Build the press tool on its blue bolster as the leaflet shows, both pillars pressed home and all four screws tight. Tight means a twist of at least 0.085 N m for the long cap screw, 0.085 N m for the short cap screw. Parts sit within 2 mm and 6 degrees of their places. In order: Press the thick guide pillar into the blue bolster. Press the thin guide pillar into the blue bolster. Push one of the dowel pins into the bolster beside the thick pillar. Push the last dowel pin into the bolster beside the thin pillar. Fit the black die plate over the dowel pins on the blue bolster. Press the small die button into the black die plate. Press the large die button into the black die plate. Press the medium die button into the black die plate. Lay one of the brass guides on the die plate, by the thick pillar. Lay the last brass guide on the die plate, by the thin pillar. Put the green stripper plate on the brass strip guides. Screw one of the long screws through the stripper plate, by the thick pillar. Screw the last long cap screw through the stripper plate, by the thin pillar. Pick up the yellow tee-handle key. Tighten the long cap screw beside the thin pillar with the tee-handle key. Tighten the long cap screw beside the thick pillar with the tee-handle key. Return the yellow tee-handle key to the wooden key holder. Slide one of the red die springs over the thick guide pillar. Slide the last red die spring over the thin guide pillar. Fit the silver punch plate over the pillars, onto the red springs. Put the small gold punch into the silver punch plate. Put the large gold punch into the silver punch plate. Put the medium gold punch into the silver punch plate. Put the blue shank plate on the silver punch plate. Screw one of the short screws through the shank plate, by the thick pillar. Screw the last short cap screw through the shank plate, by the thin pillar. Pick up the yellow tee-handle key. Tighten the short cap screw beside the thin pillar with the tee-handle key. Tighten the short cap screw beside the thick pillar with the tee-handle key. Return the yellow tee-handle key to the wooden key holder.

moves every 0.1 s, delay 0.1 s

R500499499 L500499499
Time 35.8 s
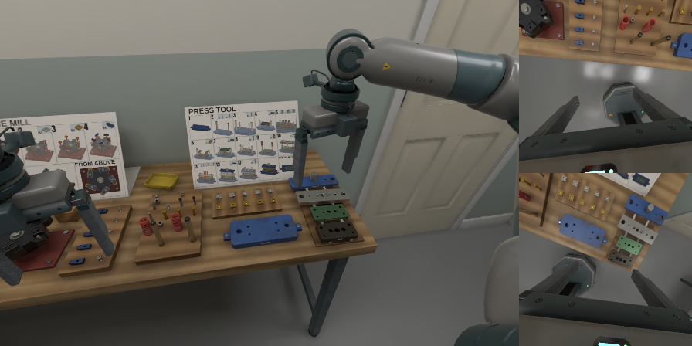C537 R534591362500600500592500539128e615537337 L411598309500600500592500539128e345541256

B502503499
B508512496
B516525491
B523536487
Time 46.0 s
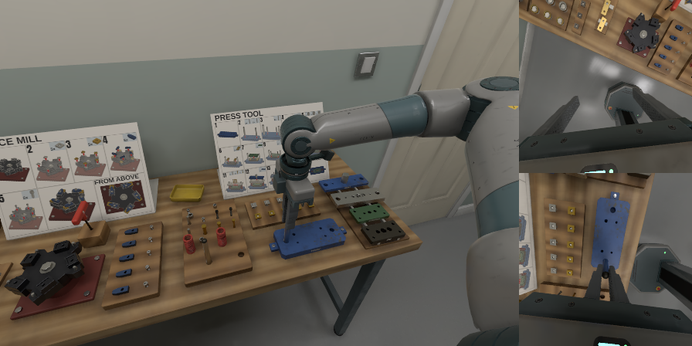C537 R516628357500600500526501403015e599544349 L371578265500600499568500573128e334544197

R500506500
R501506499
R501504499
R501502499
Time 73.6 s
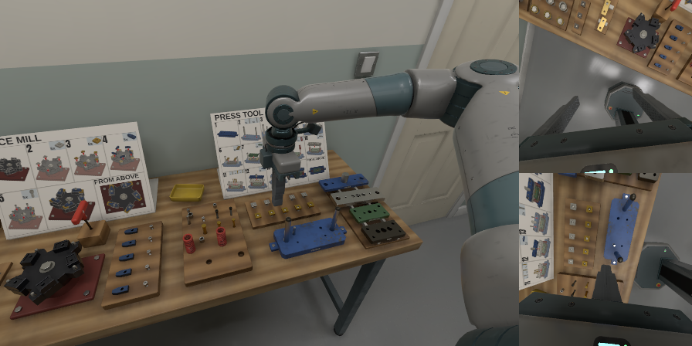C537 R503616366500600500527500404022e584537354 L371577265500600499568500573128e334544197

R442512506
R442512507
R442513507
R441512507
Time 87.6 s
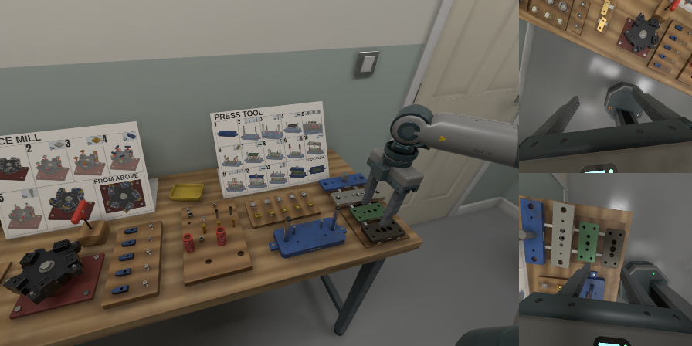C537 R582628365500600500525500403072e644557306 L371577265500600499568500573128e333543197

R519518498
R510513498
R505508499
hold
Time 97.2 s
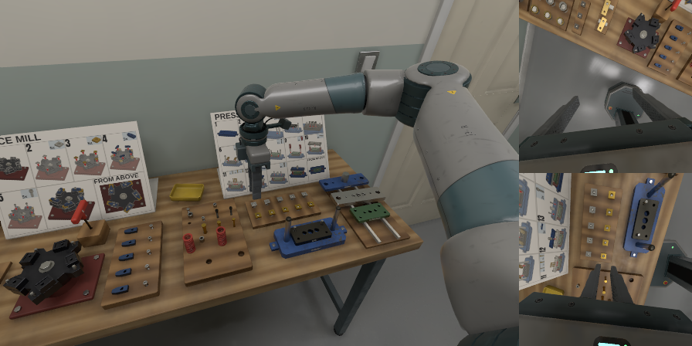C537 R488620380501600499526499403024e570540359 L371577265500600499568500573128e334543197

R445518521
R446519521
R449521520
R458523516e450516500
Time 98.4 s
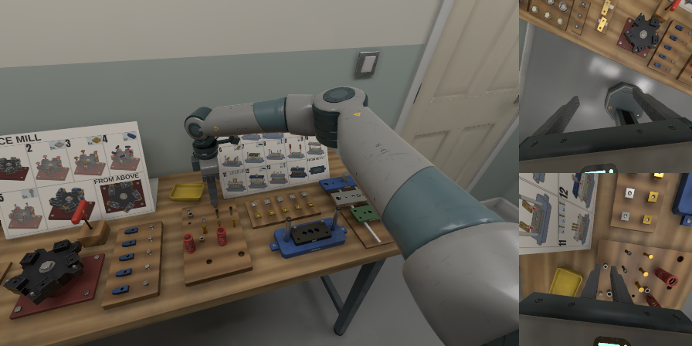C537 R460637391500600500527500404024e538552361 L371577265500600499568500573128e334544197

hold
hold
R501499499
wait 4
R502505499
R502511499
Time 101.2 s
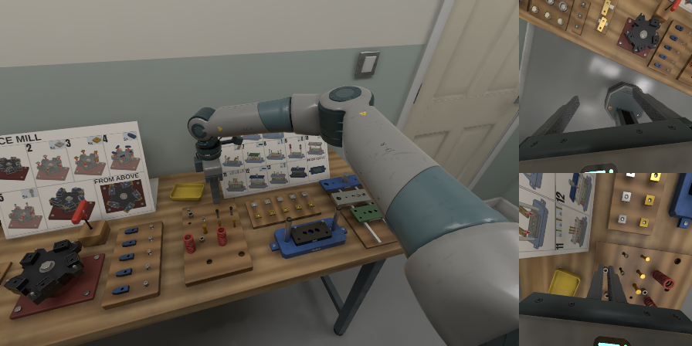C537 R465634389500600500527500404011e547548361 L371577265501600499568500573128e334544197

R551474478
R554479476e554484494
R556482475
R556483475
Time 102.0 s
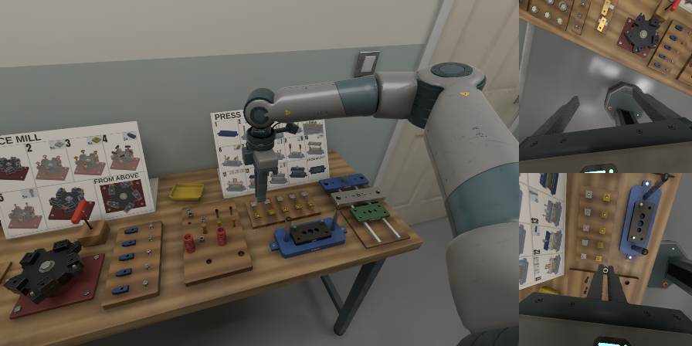C537 R502618373499600501527501404011e588539353 L371577265501600499568500573128e334544197

R553493476
R550505478
R542525482
R533541486
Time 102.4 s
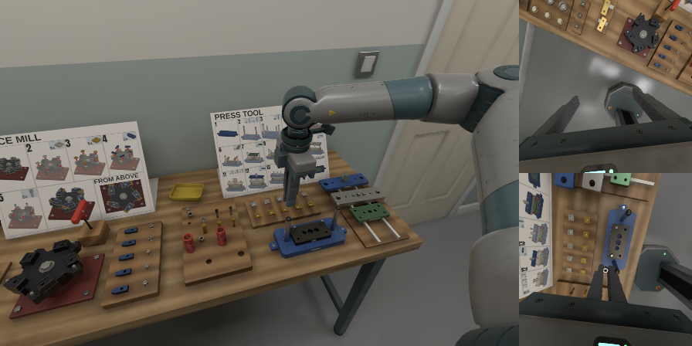C537 R521617365500600500527500404011e605541345 L371577265500600499568500573128e334544197

R523546490
R515541493e510516496
R508529495
R504519497
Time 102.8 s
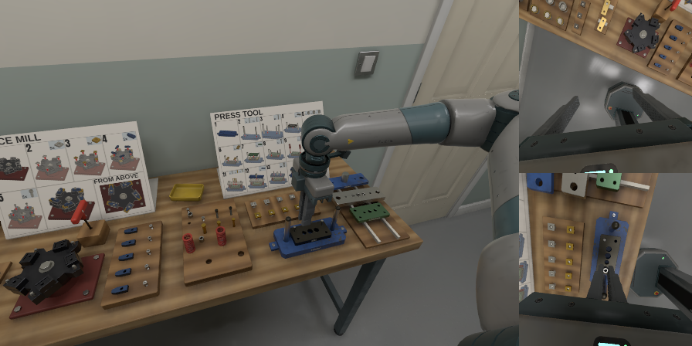C537 R529633361500600500527500404011e610548343 L371577265500600499568500573128e334543197

R501512498
R501508499
hold
hold
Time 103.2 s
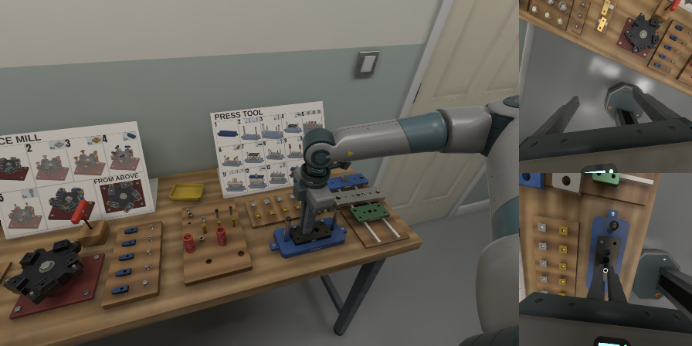C537 R529638361500600500527500404011e610549343 L371577265500600499568500573128e334544197

hold
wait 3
R500501500
R500503500
R500504500
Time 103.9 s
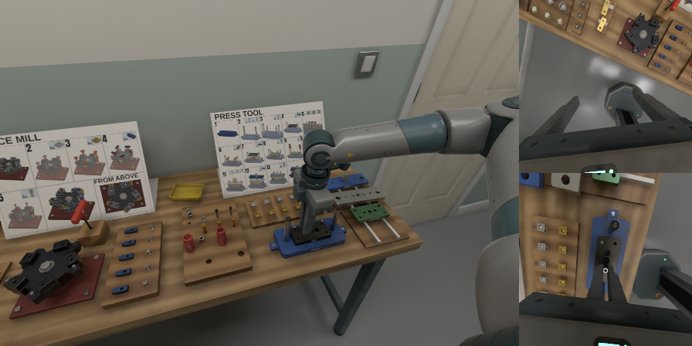C537 R529638361500600500527500404011e610550344 L371577265500600499568500573128e334543197

R500505500
R500505500
R500505500
R501504499
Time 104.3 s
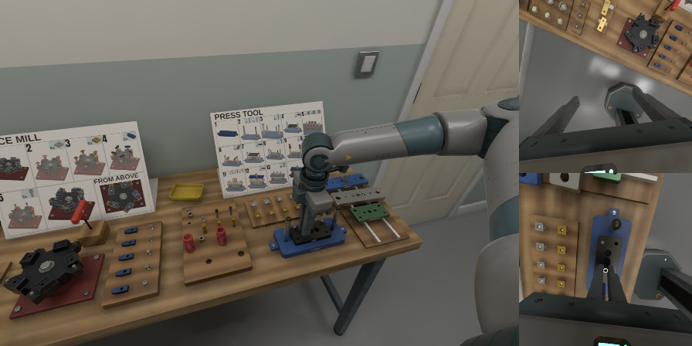C537 R529640362500600500527500404011e609550344 L371577265500600499568500573128e334544197

hold
hold
hold
hold
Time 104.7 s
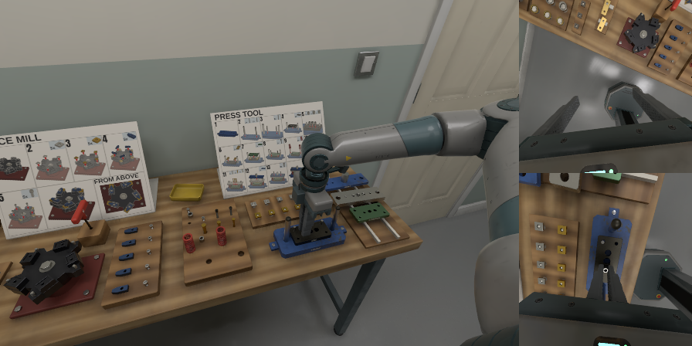C537 R529640362500600500527500404011e609551344 L371577265500600499568500573128e334544198

R501499500
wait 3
R501499499
hold
hold
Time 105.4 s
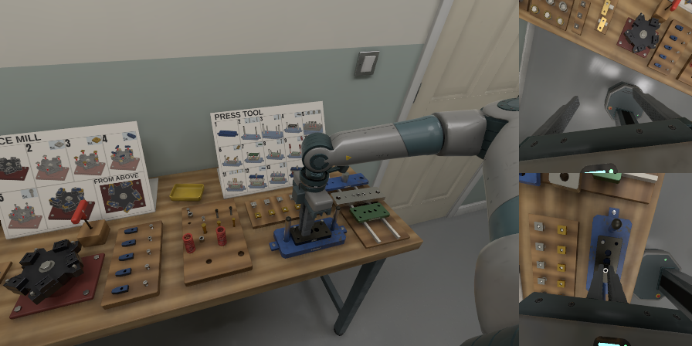C537 R529640361500600500527500404011e609551344 L371577265500600499568500573128e334543197

hold
R501499499500500500510
R501499499500500500508
hold
hold
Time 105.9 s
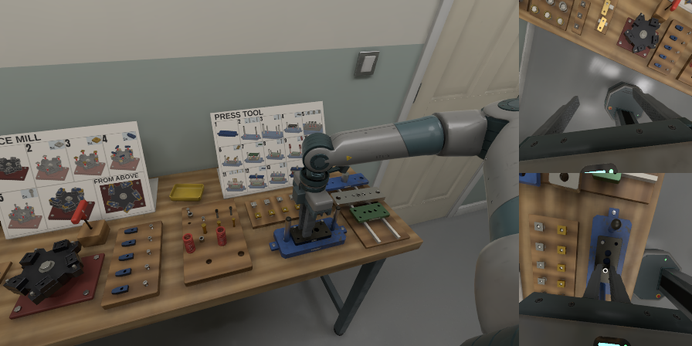C537 R529640361500600500527500404019e609551344 L371577265500600499568500573128e334543197

hold
R500496499
R500490499
R501489499
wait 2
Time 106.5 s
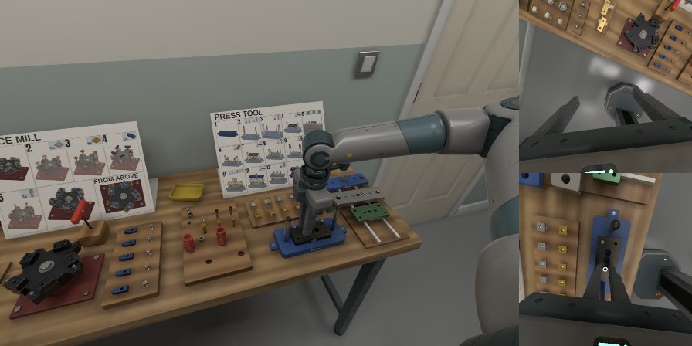C537 R529637361500600500527500404019e610550343 L371577265500600499568500573128e334543197

R500499499501500500482
hold
hold
hold
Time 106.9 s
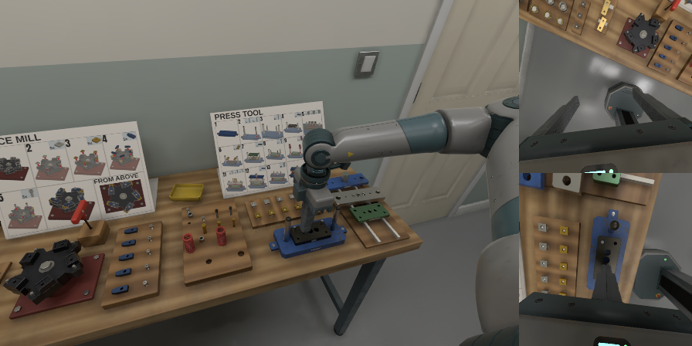C537 R529637361500600500527500404000e610549343 L371577265500600499568500573128e334543197

hold
R501500500
R501502500
R501505499
R502508499
R502509498
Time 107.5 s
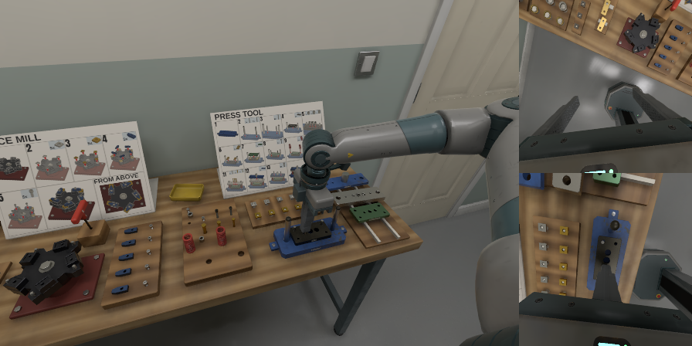C537 R529638361500600500527500404000e610550343 L371577265500600499568500573128e334543197

R503512498
R504514498
R504516499
R503516499
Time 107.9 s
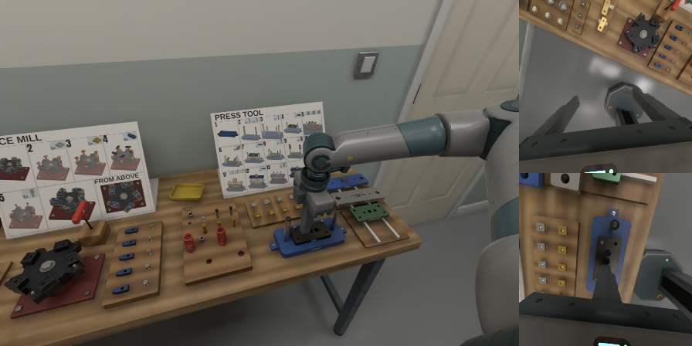C537 R529640362500600501527501404000e610551344 L371577266500600500568500573128e334544198

R503516499
R503514499
hold
hold
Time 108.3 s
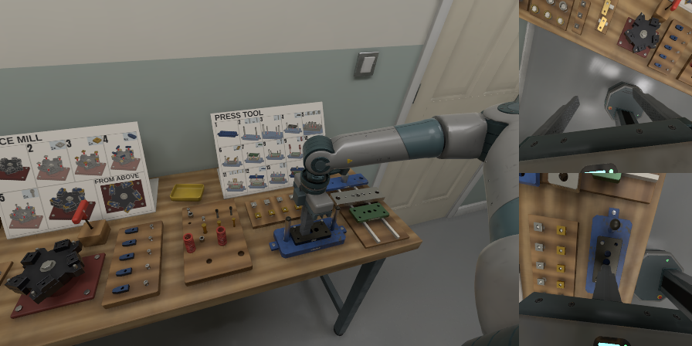C537 R529641362500600501527501404000e610552345 L371577266500600500568500573128e334544198

R502504499
R500493499
R500482499
R499471499e499484499
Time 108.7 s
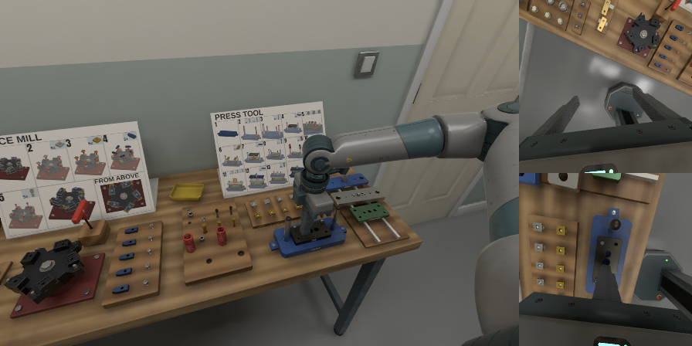C537 R529640361500600500527500404000e610551343 L371577266500600499568500573128e334543197

R494460499500502500500
R488452501500504500500
R480447504500506500500
R474449506500507500528
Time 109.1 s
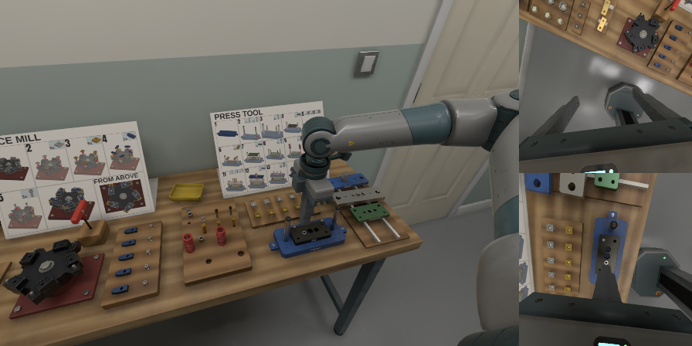C537 R526626362500600500524501403000e608543344 L371577265500600500568500573128e334543197

R462464508500511500500
R451482509500514500500e450483523
R444499511500516500500e443489525
R442509512500517500500e440497524
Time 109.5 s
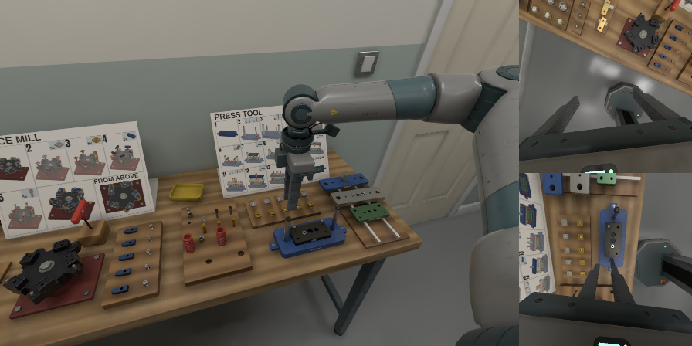C537 R512614365500600500510500400028e592537351 L371577265500600499568500573128e334543197

R442514512500517500500e441501521
R442516512500517501500
R443516512501516501500
R443516511501516501500
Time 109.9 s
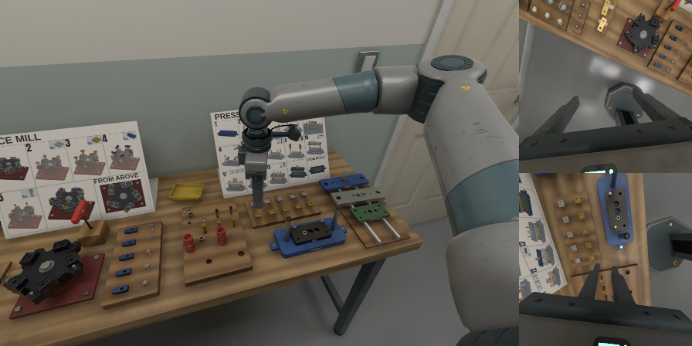C537 R491619370501600499488499401028e571537358 L371577265500600499568500573128e334543197

R443516512501516501500
R443517512501517501500
R443517512501517501500
R444517512501517501500
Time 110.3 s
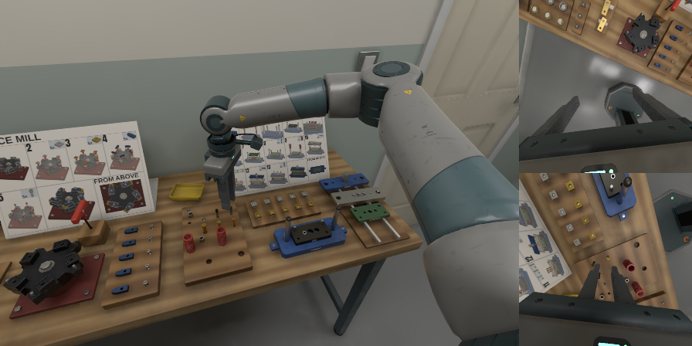C537 R469625374501600500468500405028e549542361 L371577265500600499568500573128e334543197

R445517512501516501500e440515497
R449518511501515501500e443514494
R458518509501512501500
R470516507501509501500
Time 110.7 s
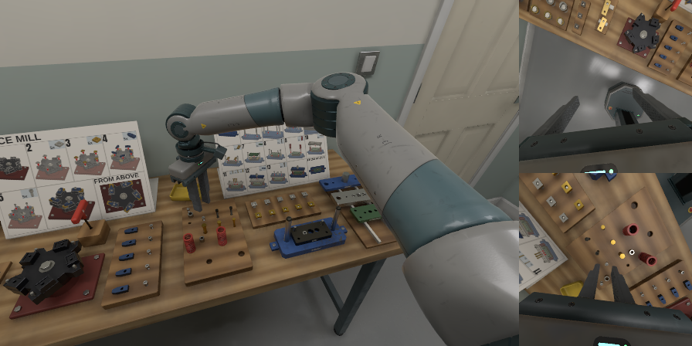C537 R449631378500600499450500414028e529546359 L371577265500600499568500573128e334543197

R482513505501506501500
R490510503
R496507501
R499503500
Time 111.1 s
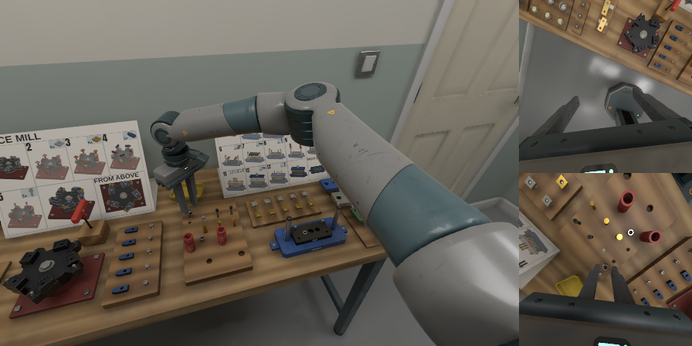C537 R442636380500600500444500417028e523550358 L371577265500600499568500573128e334543197

R501500500500500500500
hold
hold
hold
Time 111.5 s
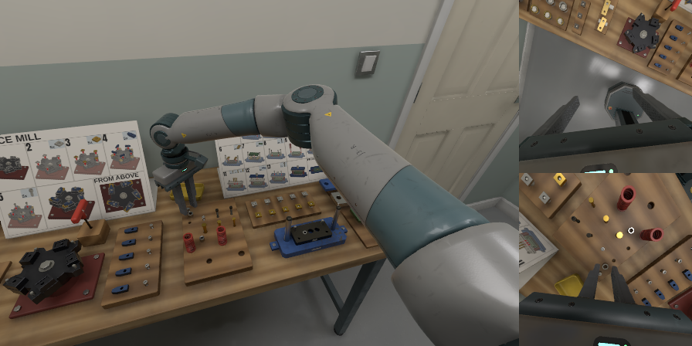C537 R442637380500600500444500417028e522550358 L371577265500600499568500573128e334543197

hold
hold
R502499500
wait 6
R501505499
R501511499
R501514499
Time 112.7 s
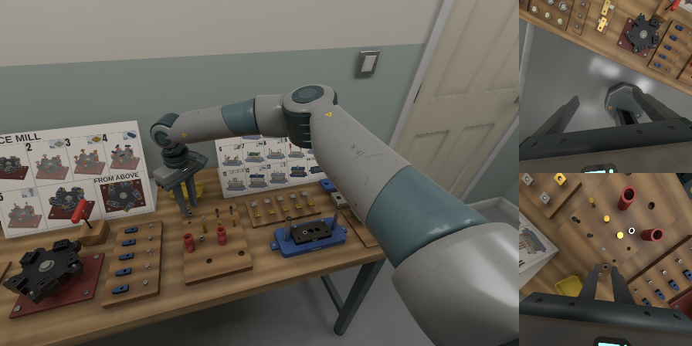C537 R442638380500600500444500417028e522551358 L371577265500600499568500573128e334543197

R502512499
R502509499
R502506499
hold
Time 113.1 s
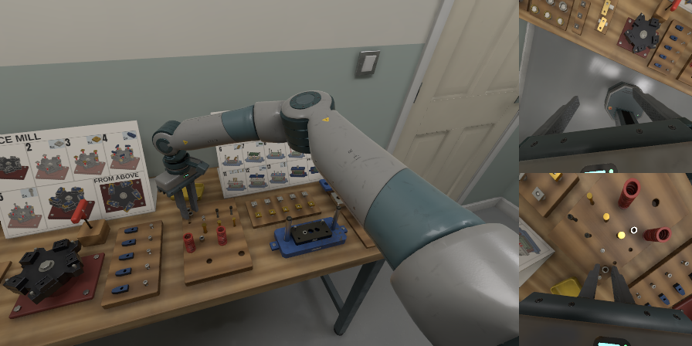C537 R442642380500600500444500417028e522553358 L371577265500600499568500573128e334543197

hold
R501499499500500500472
hold
hold
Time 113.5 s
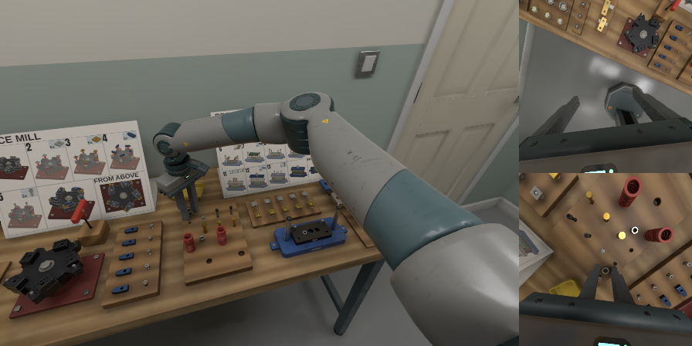C537 R442643380500600500444500417015e522554358 L371577265500600499568500573128e334543197

R501499500
hold
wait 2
R501487499
R504474498
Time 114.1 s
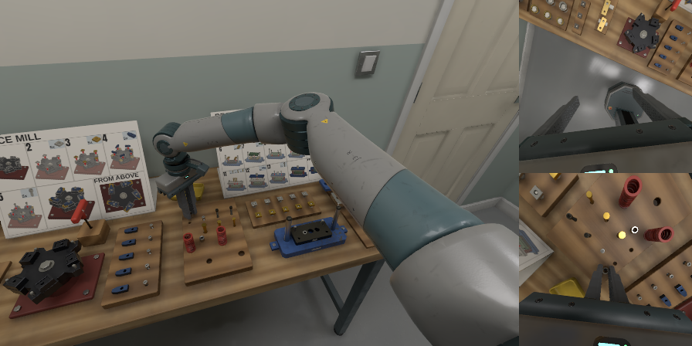C537 R442642380500600500444500417015e522553358 L371577265500600499568500573128e334543197

R518465496501496501500
R536465493500491500500
R550469491500487500500
R558474489499485500500
